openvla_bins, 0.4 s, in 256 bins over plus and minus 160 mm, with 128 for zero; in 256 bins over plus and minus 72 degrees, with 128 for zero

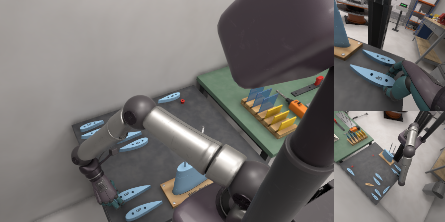R -188 343 1093, 26 57 78, 43 65 -62, 27, tips 15 27 124, 24 69 125, 6 69 125, -10 41 64, -21 39 58. Base. Camera 1041, 4 -71 -71

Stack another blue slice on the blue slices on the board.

138 102 104 128 128 128 32 127 122 131 128 129 129 128 130 129 128 128 125 128 128 126 128 128 128
